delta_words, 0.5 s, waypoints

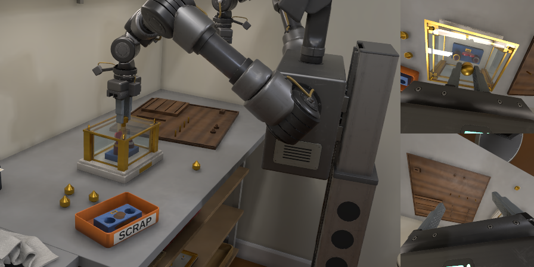R 94 341 1654, 0 100 0, 22 0 -97, 110. L -191 469 1343, -1 100 0, 43 0 90, 27. Base. Camera 1423, 3 35 94, 100 -8 0

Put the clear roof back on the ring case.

R right 0 L right 1 tipaway 0 open 19 B500500500
